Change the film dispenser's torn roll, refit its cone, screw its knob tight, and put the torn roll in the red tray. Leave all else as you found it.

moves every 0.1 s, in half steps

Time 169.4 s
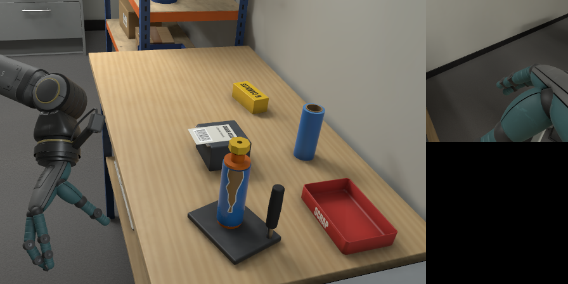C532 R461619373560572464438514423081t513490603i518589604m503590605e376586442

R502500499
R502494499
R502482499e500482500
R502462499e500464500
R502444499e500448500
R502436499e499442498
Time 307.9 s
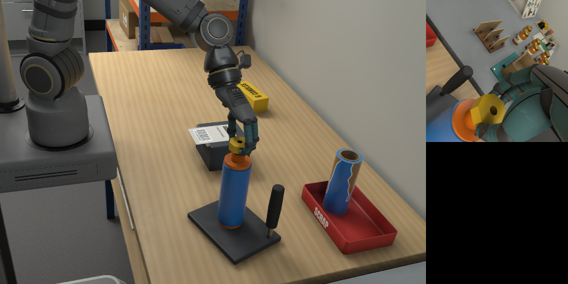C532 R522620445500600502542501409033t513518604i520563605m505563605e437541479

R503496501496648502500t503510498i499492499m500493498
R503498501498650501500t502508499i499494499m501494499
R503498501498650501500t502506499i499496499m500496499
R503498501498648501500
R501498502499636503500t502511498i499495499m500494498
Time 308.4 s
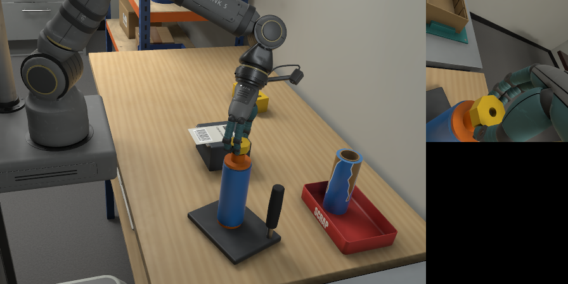C532 R522620445502600500444501417035t513515605i520562605m505563606e459551478

R501498502501618502500e575566472
R501498502501588502500t501504500i500498500m500498500
R503498501501560502500t500499500i500501500m500501500
R503496501501532502500t500498500m500502500
Rt500498500i500502500m500502500
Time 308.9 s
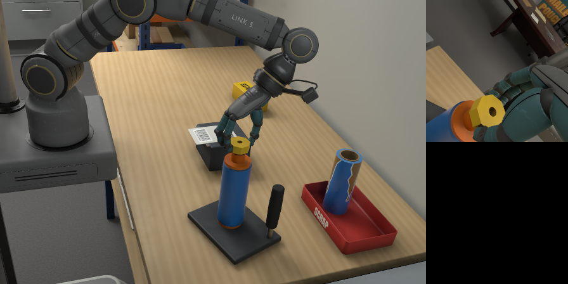C532 R522620446501600500407501464037t512514605i521564606m505564606e470561473

R500498500t501497500i500502500m500502500
R500500500500502500500t501495500i500505500m500505500
Ri500505500
hold
hold
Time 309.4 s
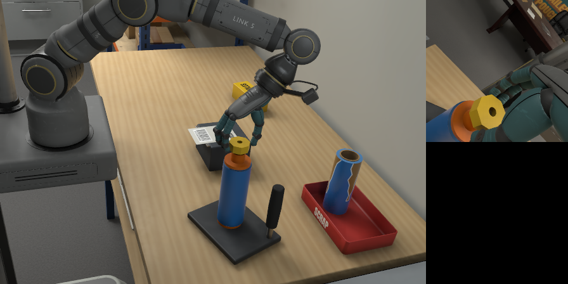C532 R522620446501600500406501467047t513510605i521569606m505569606e470561473

R500500500500492500500i499501500
R500500500500480500500
R500500500500456500500
R500500500500432500500
R500500500500404500500
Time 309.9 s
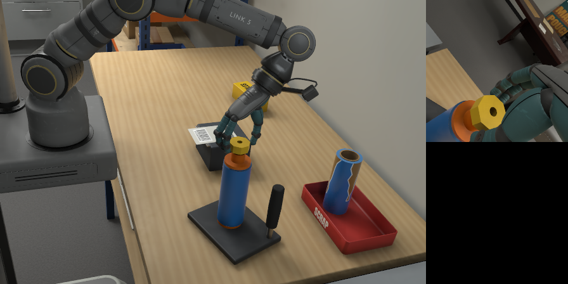C532 R522620445501600500414501449048t513509605i520570606m505570606e468558475

R500498500498382501500
R500498500498368501500
R498498501498364501500
R498498501500362500500
R501500502500362500500
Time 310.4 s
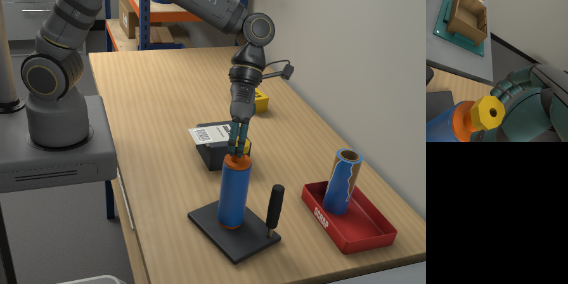C532 R522620445500600500485500401048t513509605i520570606m505570606e450546479

R501500502500362500500
R501500502499366498500
R500500500499378498500
R500498500499390498500
R502498499499402498500
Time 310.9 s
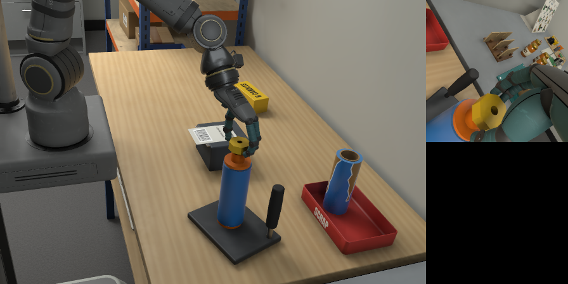C532 R522620446500600501568501427048t513509605i520570606m505570606e433541480

R502498499499410498500
R503498497499416498500
R503498497497420499500
R504498498497416499500
R504498500499406498500
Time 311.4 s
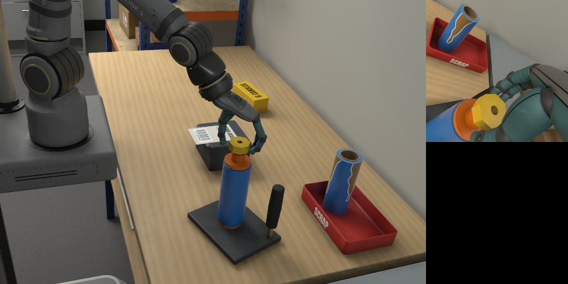C532 R522620446499600500598501478048t513509605i520570606m505570606e431541478

R504498500501394497500
R504498500501380497500
R504498500501370497500
R503498501501364497500e575534433
R503498501501362497500
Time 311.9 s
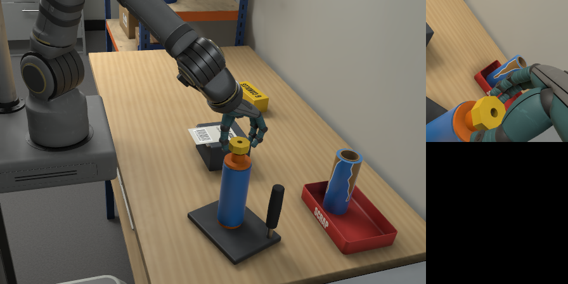C532 R522620446500600500583501556048t513509605i520570606m505570606e443544470

R500498500501362497500
R500500500500362500500
R500500500500362500500
R500500500501366502500
R500500500501378502500
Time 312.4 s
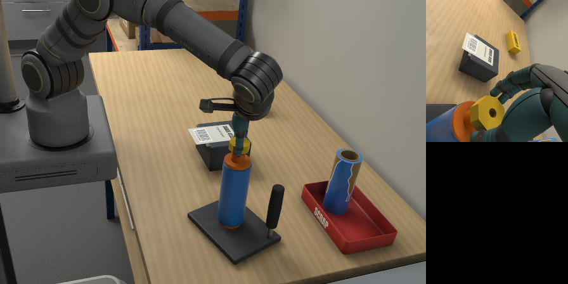C532 R522620445501600500500500600048t513509605i520570606m505570606e459556458

R500500500500394500500t500503500i500498500m500497500
R500500500500422500500t500505500i500496500m500495500
R500500500500450500500m500495500
R501500502498482501500t500505500i500495500m500494500
R500498500498508501500t500504500i500495500m500494500
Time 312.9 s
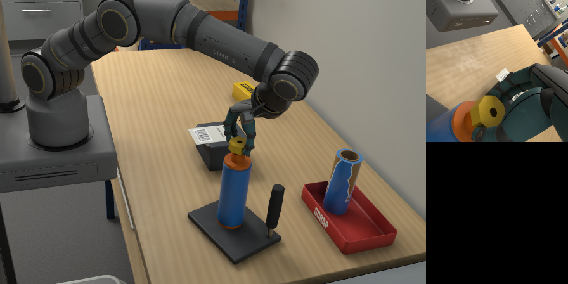C532 R522620445501600500450500586039t513513605i520566606m505565606e467565457

R500498500500540500500t500504500i500494500m500494500
R500498500500570500500t500499500i500494500m500500499
R500500500500600500500t500507499i500496499m500495498
R500500500500622500500t502524494i499489497m500487495
R500498500502634499500t505538486i498483495m499480493
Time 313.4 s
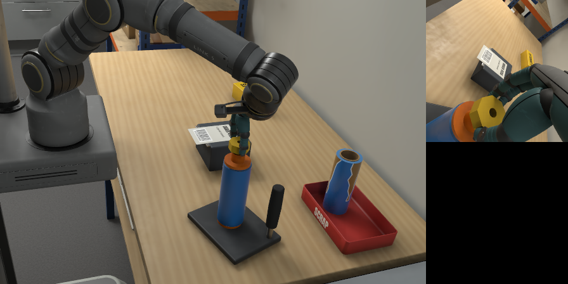C532 R522620446500600499496501600034t511515604i520561605m505562605e460557457

R500498500502640499500t506541482i498480494m499479492
R500498500502642499500t507542481i497479493
R498498501502642499500m500479491
R499498503502642499500
R499498503502640499500
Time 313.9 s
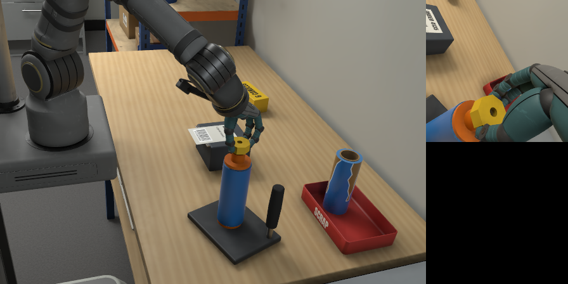C532 R522620445500600500581500559031t511517604i519561605m504560605e443544468

R499498503500630500500
R498498501500618500500
R499498503500606500500
R499498503499594498500
R499498503501586497500
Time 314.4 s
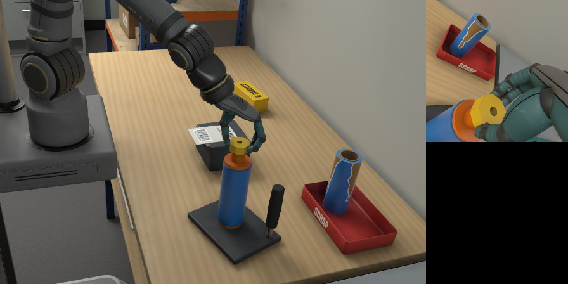C532 R522620445499600500598501481031t512518604i519562605m503561605e432540478

R500498504501580497500
R502498504500582500500
R502498504500586500500t506539482i498476492
R501498502497578499500
R501496502497560499500
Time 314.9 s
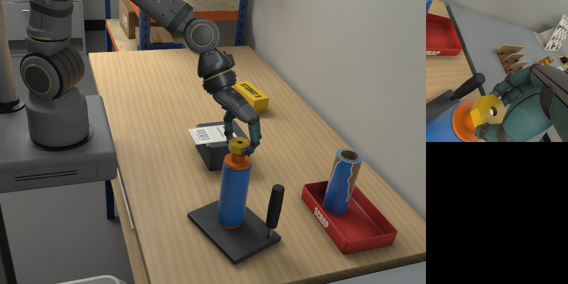C532 R522620445500600501572501430031t512518604i520562605m503561605e432540480

R501496502497538499500
hold
hold
hold
hold
R503496501500502500500
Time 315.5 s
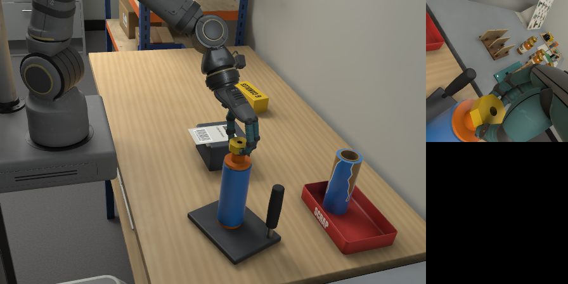C532 R522620445500600500559500419031t512518604i520562605m504561605e434541480

R503498501500508500500
R501498502500514500500
R501500502500526500500
R501500502500534500500
R501500502500542500500
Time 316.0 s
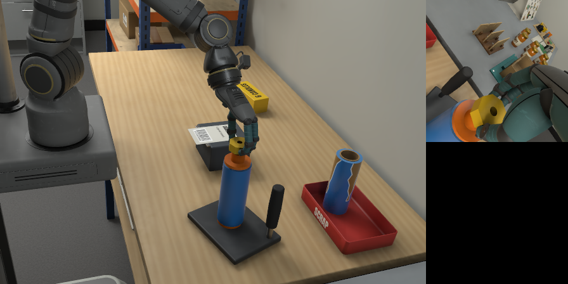C532 R522620445500600500550500413031t511518604i520562605m504561605e436541480

R501500502500544500500
R501500502500546500500
R501500502500546500500
R500500500500546500500t509539482m501478491
R500500500500546500500
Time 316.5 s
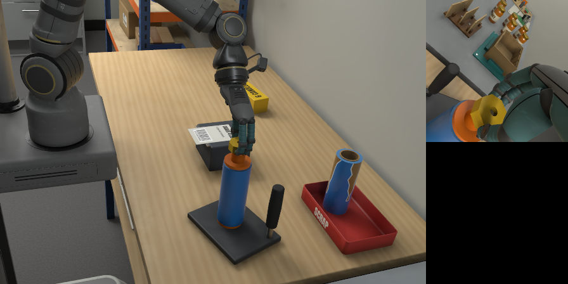C532 R522620445501600500521499402031t510518604i520561605m504561605e442543479

R500502500500546500500
R503502501500546500500
R503502501502546499500
R501502502502546499500t511540481
R501502502502546499500
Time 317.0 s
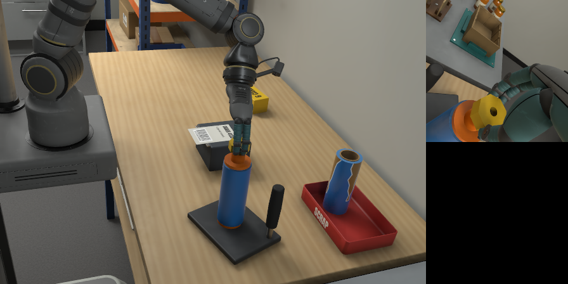C532 R522620445501600500490500400031t508518604i521561605m507562605e449545479

R501502502501544502500t514540481
R501502502501538502500
R500502500500528500500
R500502500502522499500
R500502500502518499500
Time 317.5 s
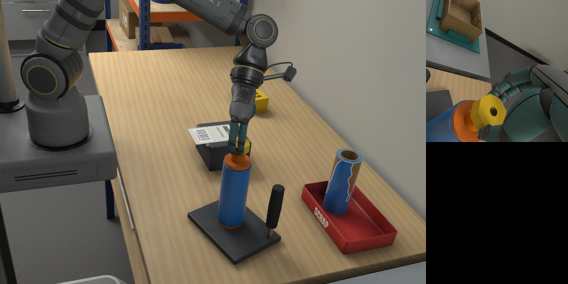C532 R522620445501600499468500405031t508518604i521561605m507562605e454548478

R501502502502518499500t515540481i496477492
R500500500500500500500
Rt516540480
hold
R502500499
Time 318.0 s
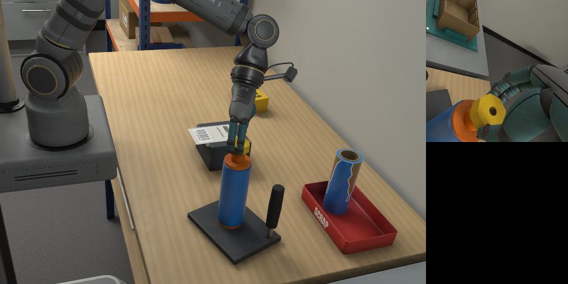C532 R522620446500600499466500406031t510518604i522560605m507562605e454548478

Rt516541480i495476492
Rt515540481
Rt509521495i497489498m498489497
Rt499500500i500500499m500500501
Rt500499500i500501500m500501500
Rt501501500i500499500m501499500
R503488501t502501500i500499500m500500499
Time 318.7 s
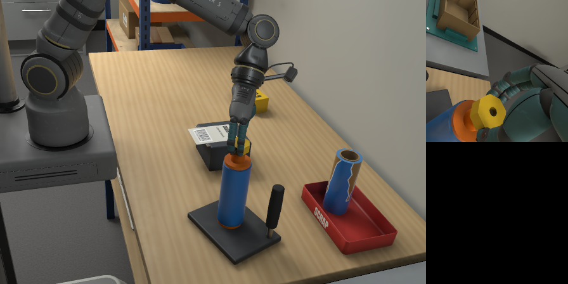C532 R522620445501600500466500406035t509515604i523562605m507563606e454548478

R502468499t502499500i500502500m500502500
R494450502498502494500t503492499i499509499m499508499
R482438508494506487500t503486499i498516499m499514499
R466442512490508478500t503484500i498518500m499517499
R455452517485512471500t501484500i498517500m499517500
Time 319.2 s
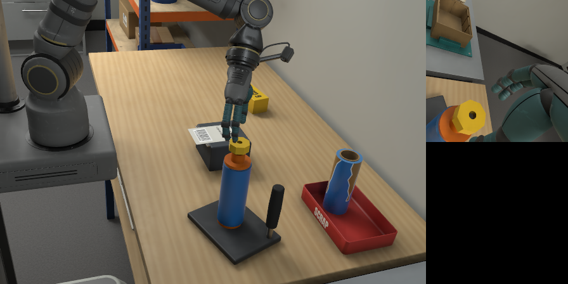C532 R519610447508600496463500407065t512501604i521579605m506579605e448545480

R448462520484514468500t501485499i499512499m499514500
R444470522482514464500t500490499i499507499
R442472523482514464500t500495499
R444474522482514464500
R448476520485514465500
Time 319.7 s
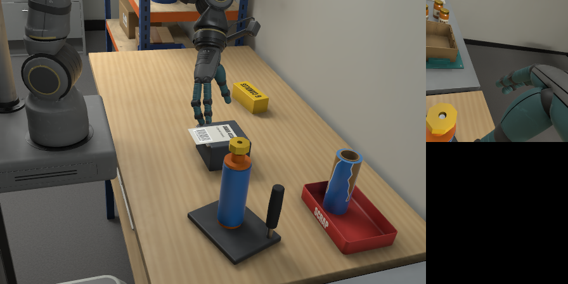C532 R509604451532593482454499411081t513489603i520589604m506590605e430540482

R453478518487512469500
R462482514489510474500
R472486512490508482500
R483492507493506490500
hold
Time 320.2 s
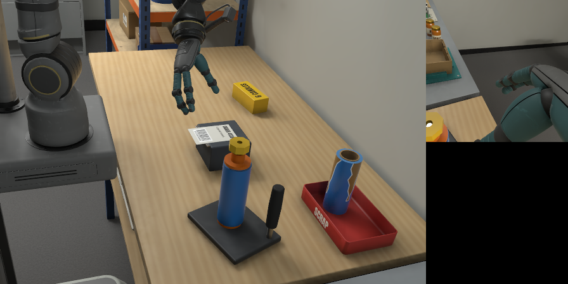C532 R502600453545586473448500414081t513489603i520589604m506590605e418540483

R498498501
R500500500500500500500
hold
R502500499
hold
hold
R504500498
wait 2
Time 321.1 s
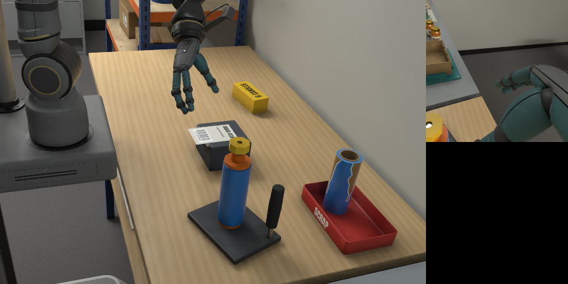C532 R502600453545585473448500414081t513489603i520589604m506590605e418540483

hold
hold
hold
hold
hold
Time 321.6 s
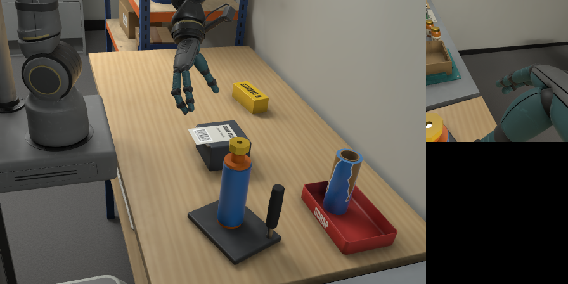C532 R502600453545585473448500414081t513489603i520589604m506590605e418540483

hold
hold
hold
hold
hold
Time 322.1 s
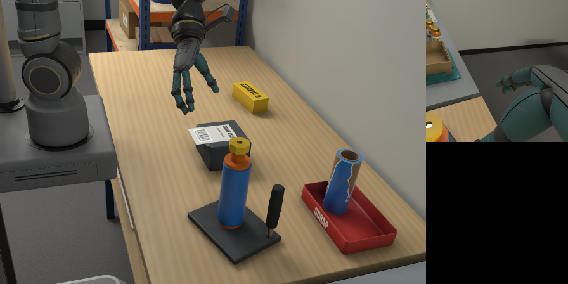C532 R502600453545585473448500414081t513489603i520589604m506590605e418540483

done
